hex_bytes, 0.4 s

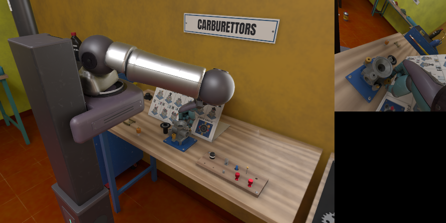R 78 590 923, 0 100 0, -90 0 43, 3, tips 12 34 124, 16 59 125, 7 44 73, -10 40 66, -21 40 59. Base. Camera 657, -1 48 87, 100 2 0

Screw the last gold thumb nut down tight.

800800800800800800E1078471D8358278DB830800800800800800800800800800800800800
